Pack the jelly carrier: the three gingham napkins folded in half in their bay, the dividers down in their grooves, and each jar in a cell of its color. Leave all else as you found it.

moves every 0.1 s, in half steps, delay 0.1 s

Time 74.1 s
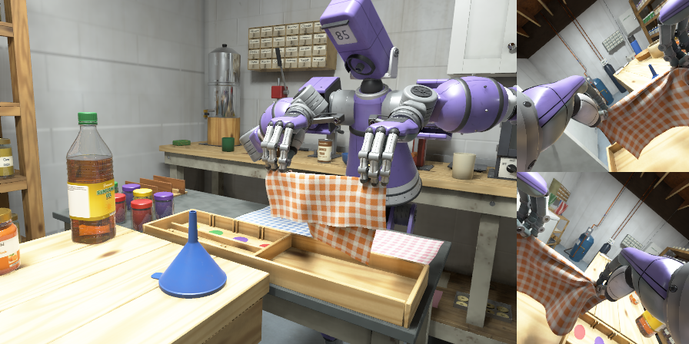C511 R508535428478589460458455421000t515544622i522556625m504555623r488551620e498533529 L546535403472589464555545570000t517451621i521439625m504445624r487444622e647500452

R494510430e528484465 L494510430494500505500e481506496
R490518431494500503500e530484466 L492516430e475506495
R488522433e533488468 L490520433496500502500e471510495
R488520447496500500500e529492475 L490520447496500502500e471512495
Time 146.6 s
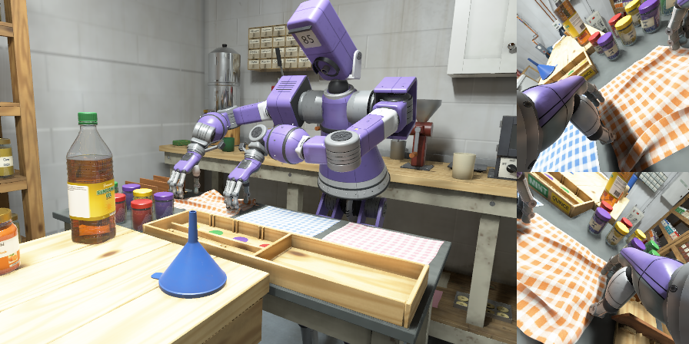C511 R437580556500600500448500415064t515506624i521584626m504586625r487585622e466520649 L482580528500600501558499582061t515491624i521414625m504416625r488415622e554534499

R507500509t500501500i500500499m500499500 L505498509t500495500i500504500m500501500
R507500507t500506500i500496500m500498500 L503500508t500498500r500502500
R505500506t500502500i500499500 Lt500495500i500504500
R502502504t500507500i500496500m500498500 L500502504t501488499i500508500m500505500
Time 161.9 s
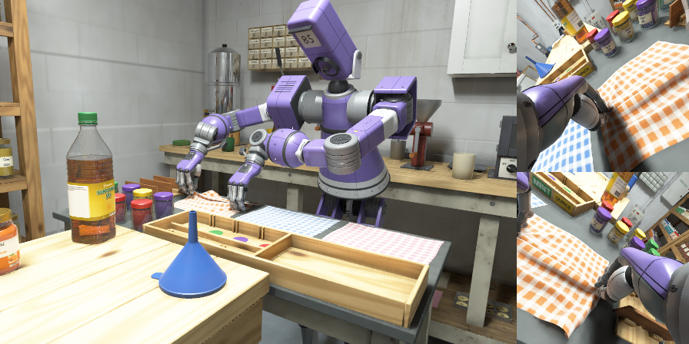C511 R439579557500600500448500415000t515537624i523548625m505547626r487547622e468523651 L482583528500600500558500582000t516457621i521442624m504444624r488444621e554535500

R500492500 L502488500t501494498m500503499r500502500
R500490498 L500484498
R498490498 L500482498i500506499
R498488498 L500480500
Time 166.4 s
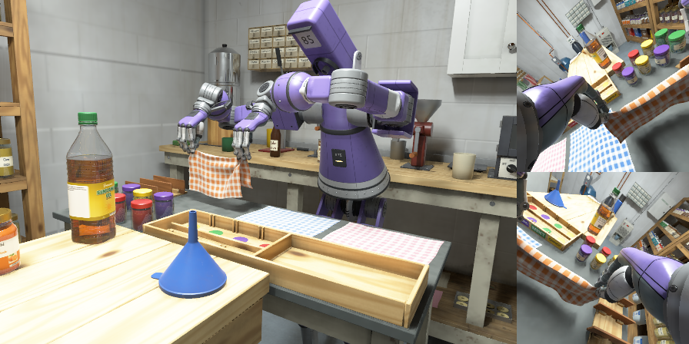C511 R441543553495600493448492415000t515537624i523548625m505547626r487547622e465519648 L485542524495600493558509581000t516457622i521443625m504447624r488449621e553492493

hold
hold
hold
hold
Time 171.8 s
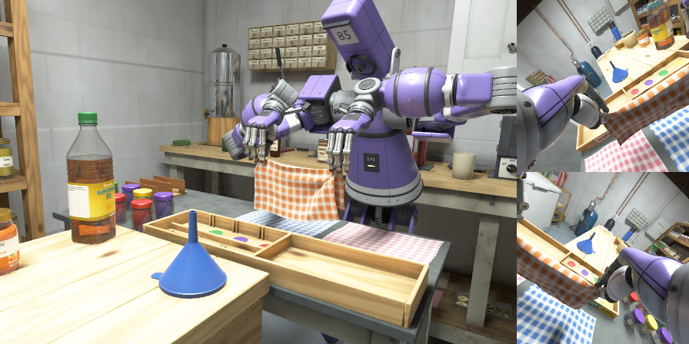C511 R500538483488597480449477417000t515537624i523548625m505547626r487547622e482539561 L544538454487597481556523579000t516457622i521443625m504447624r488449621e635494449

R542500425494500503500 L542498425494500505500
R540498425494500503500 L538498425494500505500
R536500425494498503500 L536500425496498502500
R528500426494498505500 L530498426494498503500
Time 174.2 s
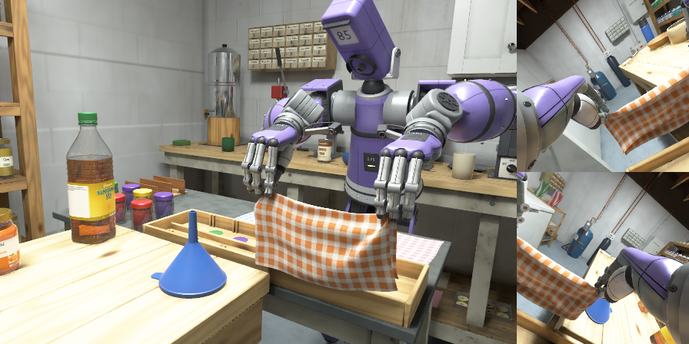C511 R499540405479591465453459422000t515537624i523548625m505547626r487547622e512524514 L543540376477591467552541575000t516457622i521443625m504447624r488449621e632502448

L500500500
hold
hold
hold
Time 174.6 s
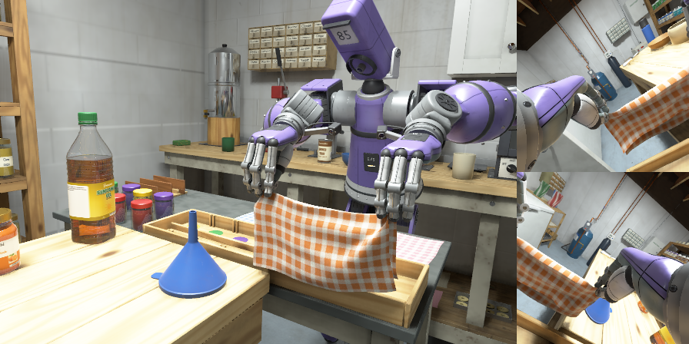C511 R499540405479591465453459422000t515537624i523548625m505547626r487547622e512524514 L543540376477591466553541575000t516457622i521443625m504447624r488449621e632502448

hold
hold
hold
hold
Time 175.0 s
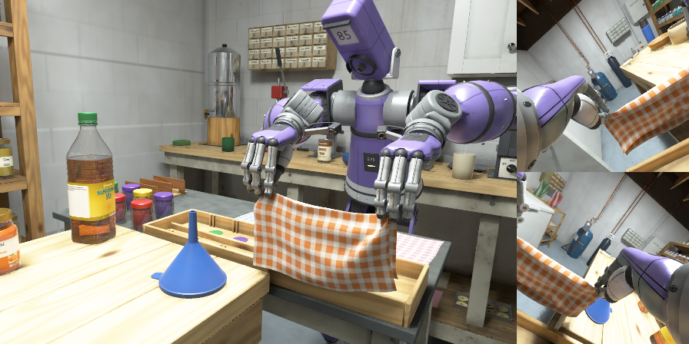C511 R499540405479591465453459422000t515537624i523548625m505547626r487547622e512524514 L543540376477591466553541575000t516457622i521443625m504447624r488449621e632502448

hold
hold
hold
hold
hold
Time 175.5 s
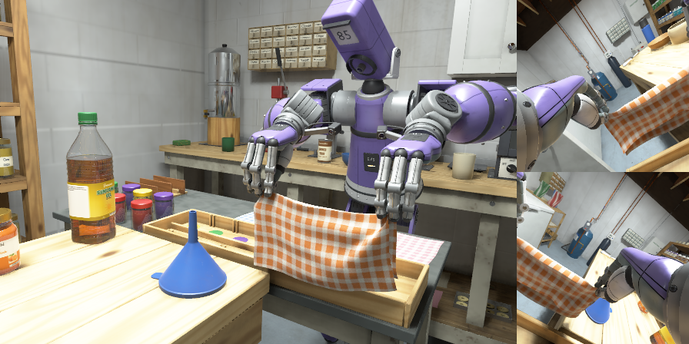C511 R499540405479591465453459422000t515537624i523548625m505547626r487547622e512524514 L543540376477591466553541575000t516457622i521443625m504447624r488449621e632502448

hold
R498510498 L498510500
R498522498 L498522500
R496534500 L496534500
R496540500e497514506 L496538500
R496540500 L496540500
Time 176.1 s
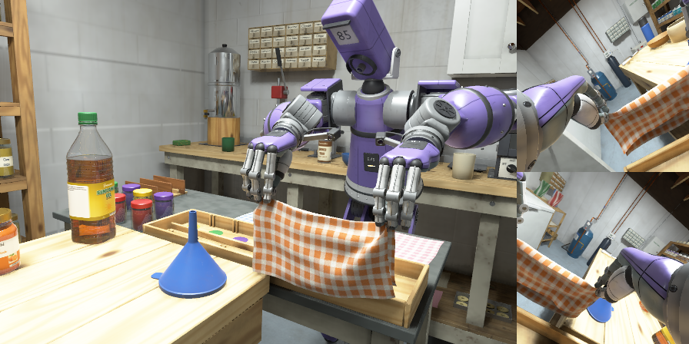C511 R499545405479591465453459422000t515537624i523548625m505547626r487547622e512527515 L543545376477591466553541574000t516457622i521443625m504447624r488449621e631505448

R498534500 L498536500
R500530502 L500530502
R503526506 L503524506
R510522515 L510522515
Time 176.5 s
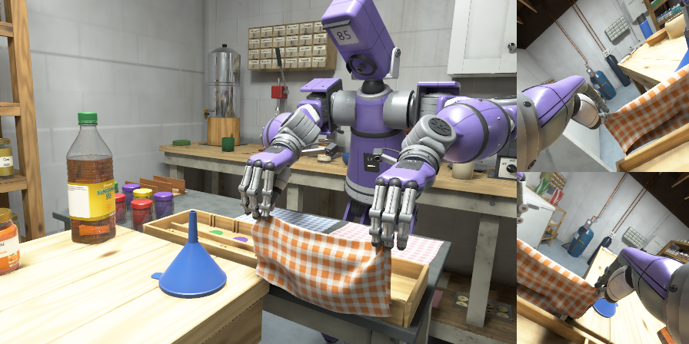C511 R498552405479591465453459422000t515537624i523548625m505547626r487547622e512530516 L542552376477591466553541575000t516457622i521443625m504447624r488449621e631508448

R517518524 L517518524e526504501
R522518532 L522516532
R522516536 L524514533
R522518536 L524518533502500500500
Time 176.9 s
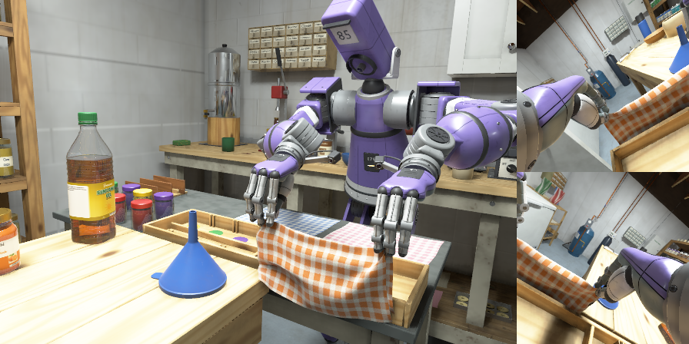C511 R502556410479591465453459422000t515537624i523548625m505547626r487547622e509536521 L546556381477591466553541575000t516457622i521443625m504447624r488449621e638510449

R522516532 L522516532
R520518530 L520518530
R519520528 L520522530
R519520526e490518517 L519520526
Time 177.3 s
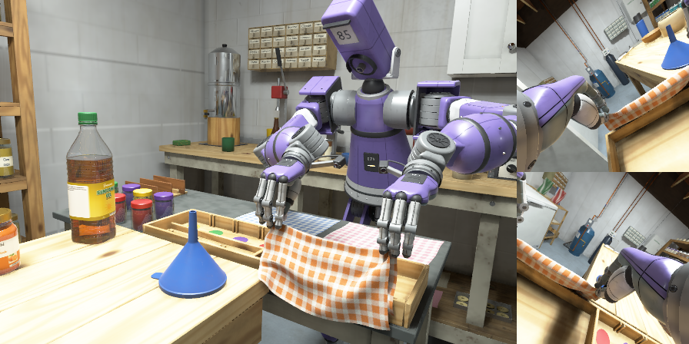C511 R506560417479591465453459422000t515537624i523548625m505547626r487547622e507541525 L550559388477591467552541575000t516457622i521443625m504447624r488449621e644512450

R517520526 L517520526
R517520528 L517520526e523504505
R517520528 L517520528
R519520526 L519520528
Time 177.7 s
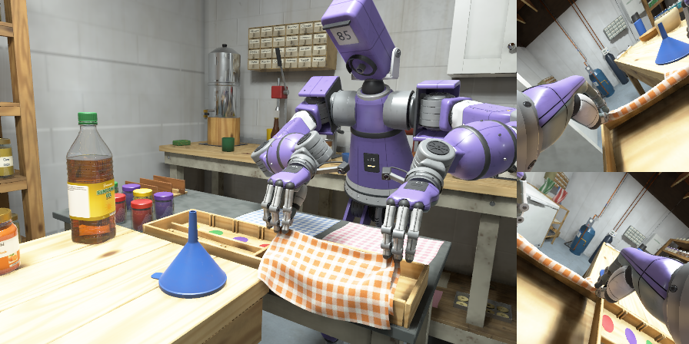C511 R509564423479591465453459422000t515537624i523548625m505547626r487547622e505545529 L554563393476591467552541575000t516457622i521443625m504447624r488449621e649514451

R519520526 L519522528
R519520528 L519518526
R519518528 L517518528
R519518528 L519518528
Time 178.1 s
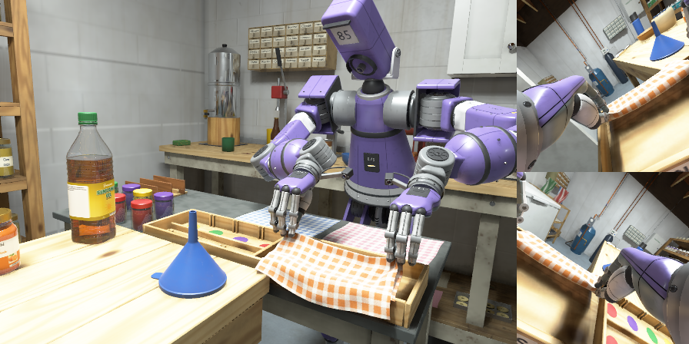C511 R513568428479591465453459422000t515537624i523548625m505547626r487547622e505550533 L558568399477591467553541575000t516457622i521443625m504447624r488449621e654516453

R519518528 L519518528
R517518528 L519518528
R517516526e496512517 L517516528
R515512522e497508512 L515514522
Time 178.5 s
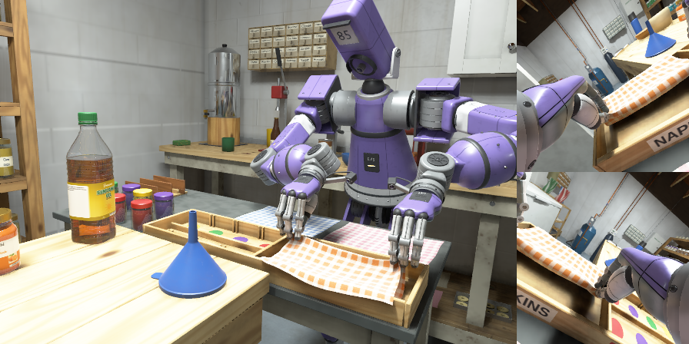C511 R517571434479591465453459422000t515537624i523548625m505547626r487547622e505553537 L561571405476591467553541575000t516457622i521443625m504447624r488449621e658518454

R512510515e499506508 L510510515
R505506507 L505506507
hold
hold
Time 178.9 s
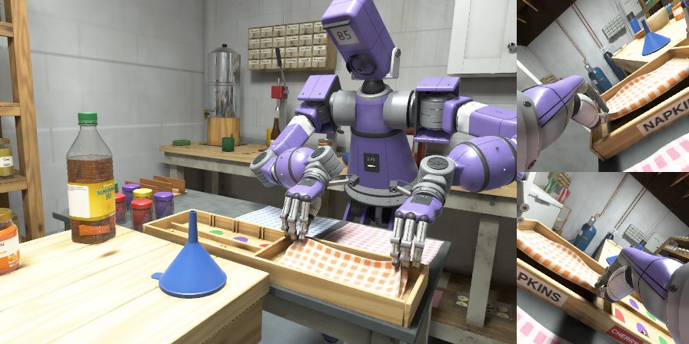C511 R519573437479591465453459422000t515537624i523548625m505547626r487547622e505554539 L563573408476591467553541575000t516457622i521443625m504447624r488449621e660519455

R500500500
hold
R502500502 L502500502
R502500504502500500500 L502500504
R505500507 L505500507502500498500
R507498511504500498500 L507498511504500498500
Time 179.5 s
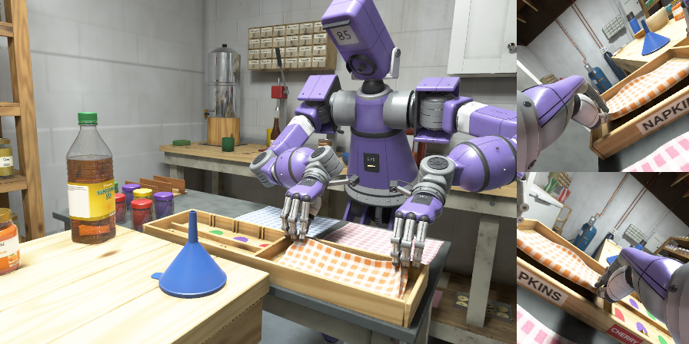C511 R519573438479592466453460421000t515537624i523548625m505547626r487547622e505554539 L564573409477591467553540575000t516457622i521443625m504447624r488449621e660519455

R507498511 L507498511504500498500
R505498507504500498500 L505498509504500498500
R502500504 Le500490498
L502500502
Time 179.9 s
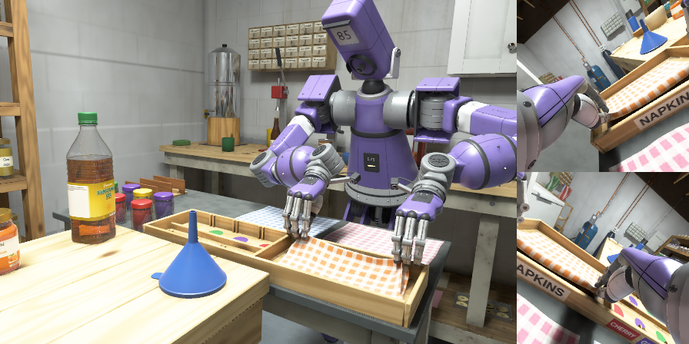C511 R521573440480593468452462421000t515537624i523548625m505547626r487547622e505554539 L565573411478593469553537576000t516457622i521443625m504447624r488449621e661517455

hold
hold
hold
Rt501510497i498495498m499499499r500503501 Lt500494498i499505498m500499500r499497501
R500498500502500498500t500495500i500511502m499515501r499513502 L500498498502500498500t499510502i500492501m500487502r499485502
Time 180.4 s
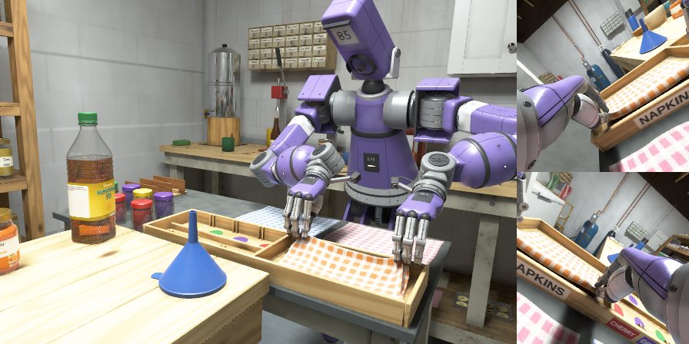C511 R521573440480593468452463421000t515537624i523548625m504547626r487547622e505554539 L565573411478593470553537576000t516457622i521443625m504447624r488449621e661517455

R500496500t500479501i501528502m499529501r499529502 L500496498t499528503i500478501m500478501r500476501
R500494500504500498500t501473501i499534501m500535500r500536500 L498494500504500498500t499534502i500474500m500475500r500474500
R500492500504500498500t500477500i499526499r501525498 L498494500504500498500i500480500m500483500r501482499
R502492502506500497500t500480499i498514498 L500492502506500497500t500519500m500488500r500488499
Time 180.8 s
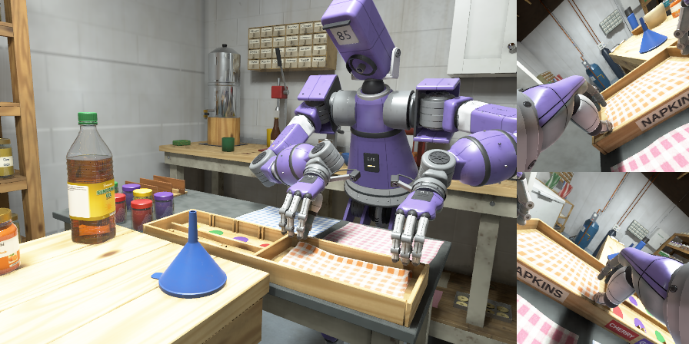C511 R520572439482594470452465420044t515521625i522579627m504580626r487582623e505553538 L565572410480594471554535577045t515480624i521419625m504422625r487422622e660516455

R502488504506500497500t500482499 L502488502506500497500t500515499r500493499
R502482502507500495500t500483499 L502482502506500495500t500513499
R504478502511500493500t500486499r500501500 L502476500509500493500
R504470502513500492500t500494500 L502470502513500490500t500507500
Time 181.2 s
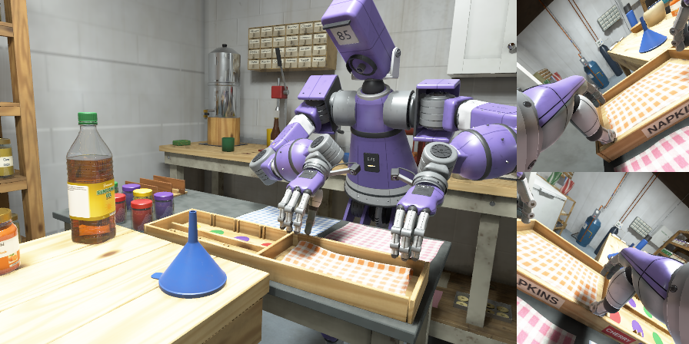C511 R521569440485596475450471418066t515504623i521584625m504584626r487584622e505551536 L565569411483596476555529578064t515495624i521416626m504416626r487415621e660513454

R510454503517500490500t500504501 L506454503517500488500t500497501
R513444505517500490500t500507501 L513444507517500488500t500494501
R515448506515500490500e501464470 L513448507513500490500
R511460507511500493500 L511460507509502493500
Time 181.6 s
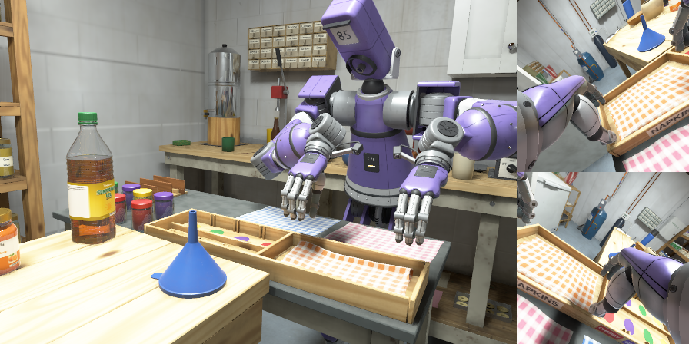C511 R524559441491599486449483416061t515508624i521584625m504584626r487585622e505545529 L568559412490599486557517581061t515492624i521416626m504416626r487415621e660507454

R504480504 L506480503506500495500
Rt500501500
R500500500 L500500500
hold
R500500498t500503500i500497500m500497500r500497500 L498500500t500498500i500502500m500503500r500503500
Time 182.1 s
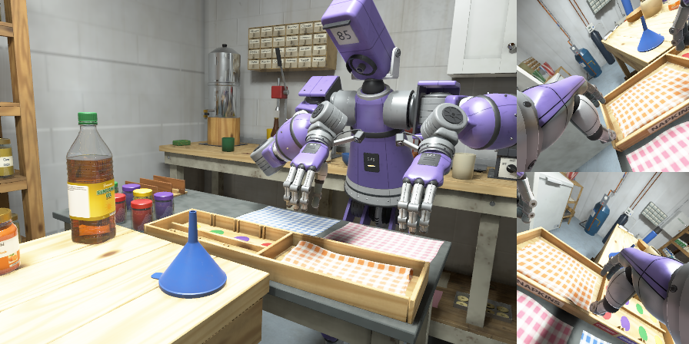C511 R524556442493599488449486415060t515509624i521584625m504584626r487585622e505543528 L568556413492599489557514581060t515491625i521416626m504416626r487415621e660506454

R497502494502500500500t500509500i500491500m500491500r500492500 L493502495502500500500t500492500i500508500m500509500r500509500
R494506487504500498500t500512500i500488500m500488500r500488500 L489506491504500498500t500489500i500512500m500512500r500512500
R490508481507500495500t500512500i500488500m500487500r500488500 L482510486507500495500t500489500i500512500m500512500r500512500e471492489
R487512477509500495500t500510500i500488500m500487500r500488500 L478512482509500493500t500489500i500513500m500513500r500512500
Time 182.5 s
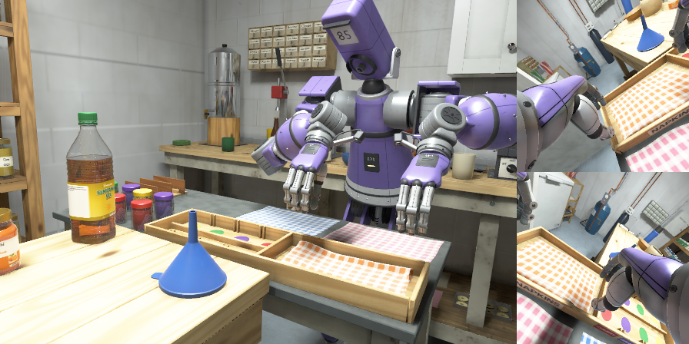C511 R523557439495599491449490415038t515520624i521573625m504573626r487574622e506542526 L566557411494599492557510581039t515482625i521427626m504427626r487426621e657505453

R485514474509500495500t500509500i500488500m500487500r500488500 L478512480509500493500t500490500i500513500m500513500r500512500
R487518475509500493500t500509500i500489500m500494499r500488500 L480516482509500493500t500490500i500509500m500511500r500512500
R487516477509500493500t500510500i500495500m500494499r500494500 L482518484509500493500t500489500i500507500r500505500
R490516479509500493500t500501500i500499500m500498500r500496500 L482518486509500493500t500497499i500504499m500502499r500504500
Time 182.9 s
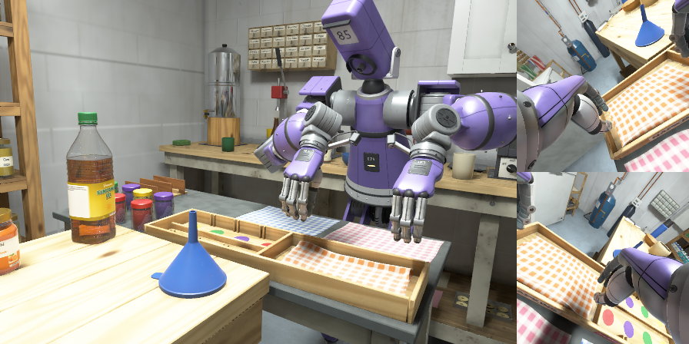C511 R521560435499600498448498414016t515530624i521560625m504562625r487560622e509539523 L562560408499600499557502582015t515470625i521439626m504441626r487439622e649505450

R490520481509500495500t500504499i500497499m500495500 L484520488509500493500t501491497i499508497m500504498
R492522485509500495500t499501500i500498500m500499500 L486522487509500493500t500497500i500501500m500501500
R492522485509500495500t500504499i500498499 L489522489509500493500t500494499i500503500m500502500
R492522487509500493500t501511497i500495498m500498498 L491524491509500493500t500490497i500505499m500502499
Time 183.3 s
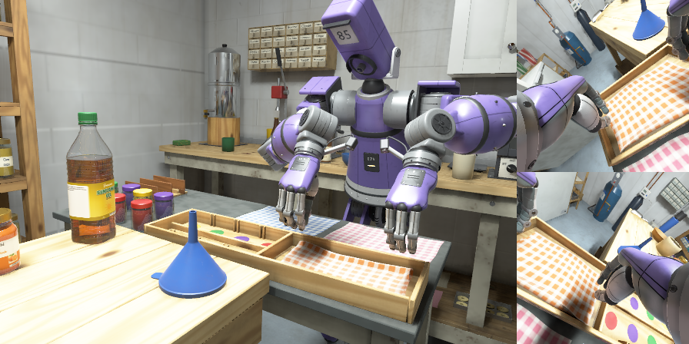C511 R519565431503600506448507415010t515533624i521559625m504558625r487559622e511537520 L560565405504600506557493582006t516464624i521443625m504443625r487441622e642506449

R493526489509500493500t500501500i500501500m501500500 L493526493507500495500t499501500i500498500m500499500
R493528491507500495500t500505499i500498500m500498500 L495528493507500495500
R495532493507500495500t501508497i499495499m500497499 L495532493507500495500
R495534493507500495500t499498502i500501501m500501501 L495534494507500495500t500503501
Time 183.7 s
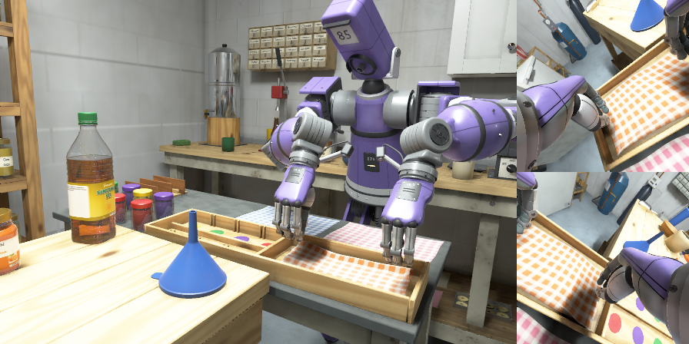C511 R518570430508599512449514415001t516540622i521556624m504557625r487559622e514536517 L559571404508599512557486581007t515464624i521442625m504442625r487441622e637508448

R495532494508500497500t500500501i500501500m501500500 L496532496506500495500e478506499
R498528496506500497500t499493502i500504501m500503501 L498528496506500495500
R500524498 L500524498
R500520500 L500520500
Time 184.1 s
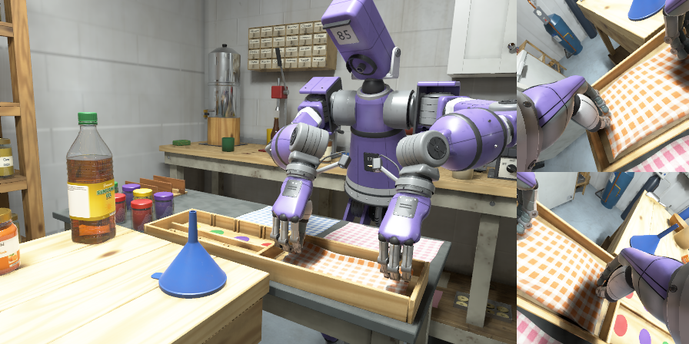C511 R517577429510598516449519416006t515537624i521558625m504558625r487559622e516536516 L558577404511598516557481580008t515465624i521442625m504442625r487441622e633510448

R500516500 L500516500
R500514500 L500514500
R500512500 L500510500
R500508500 L500508500
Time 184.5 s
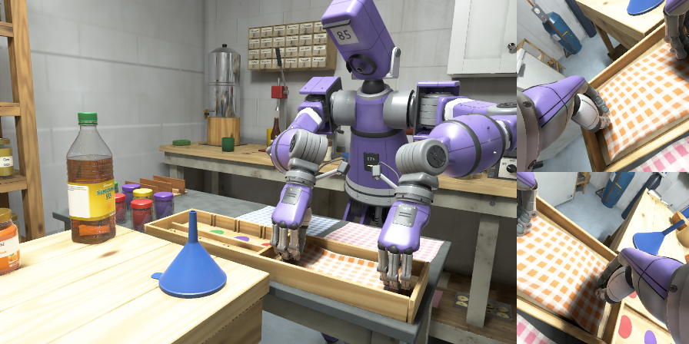C511 R517579429510598516449519416008t515535624i521558625m504559625r487559622e517537516 L558579404511598516557481580008t515465624i521442625m504442625r487441622e633511448

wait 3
R500502500
L500502500
R500502500 L500504500
R500504500
hold
Ri501500501 Li500499501
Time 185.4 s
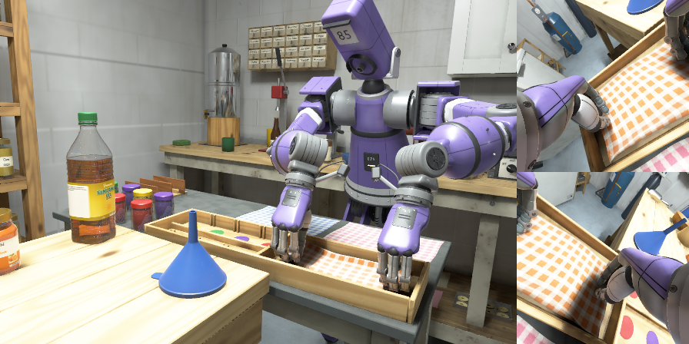C511 R517580429510598516449519416008t515535624i521557625m504558625r487559622e517537516 L558580404511598515557481580008t515465624i521442625m504442625r487441622e633512448

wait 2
R502504504 L502506504
R505504506i500502500 L505506507
R507504509 L507506511
R509504511 L510506513
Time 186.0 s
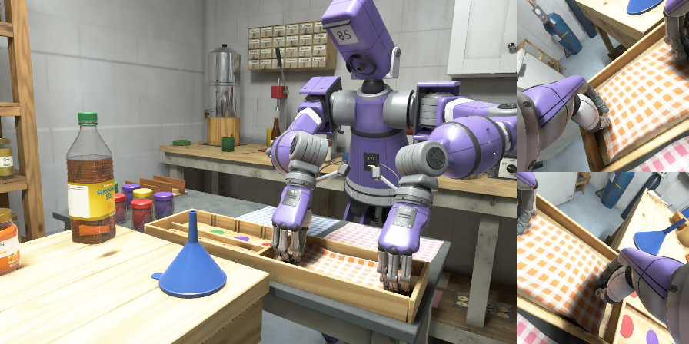C511 R518580430510598516449518416008t515535624i521558625m504559625r487559622e516538517 L559580404510598515557482580008t515465624i521442626m504442625r487441622e634512448

R510504513 L512506515
R508504513 L512506515i500499500
R508504515t500502500i500498500r500495500 L512506515
R508504515t501507498i499495498m500498499 L512506515
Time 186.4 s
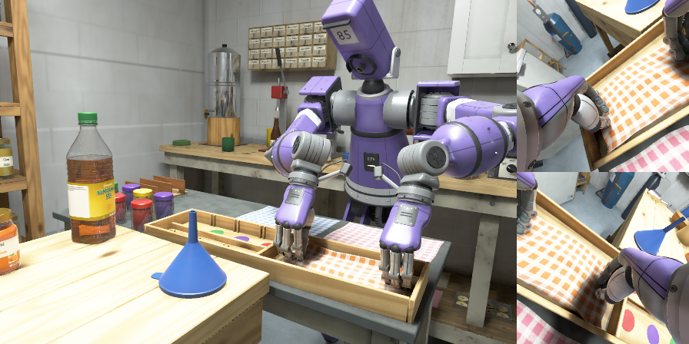C511 R520580432510598516449518416008t515536624i521559625m504559625r487558622e515540519 L560580407510598515557482580008t515465624i521441626m504442625r487441622e637512449

R508504513t501512497i499493498m500497499r500495500 L512506515
R507504511t501509497 L512506515
R507500509t500504499 L510506513
R505500507t501500500i500499500r500498500 L507506509t500500501
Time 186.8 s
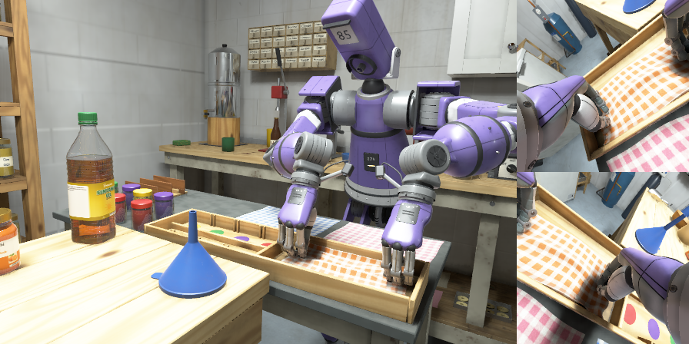C511 R521580435510598516449519416000t516544622i520554624m504556624r487554622e515542521 L562580410510598515557482580008t515465624i521441626m504442625r487441622e640511449

Rt500498501i501500500 L505506506
Rt500497501m500500501
Rt500497501i500501500
Rt500497501 Li500501500
Rt500497501i500501501 Lt500501500
R500498498i500501501m500501501 L502502502
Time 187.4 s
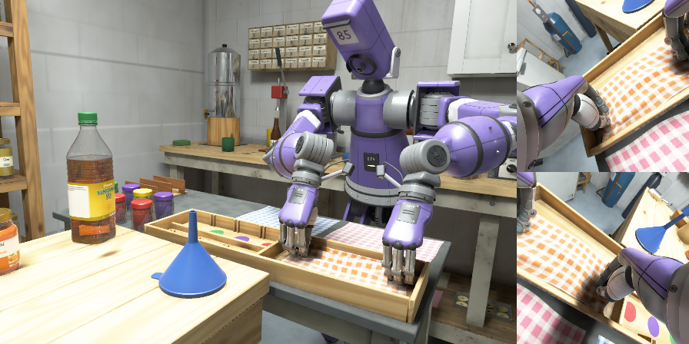C511 R522580435510598516449519416000t515540623i521555624m504555625r487552622e514542521 L562580410510598515557482580007t515464625i521442625m504442625r487441622e640511449

R500490498 L500494500
R498484496r500499500e493488495 L498488496
R498482496e493486495 L495482494
R496486496t500497501i500503500m500502500r500506499 L498486496
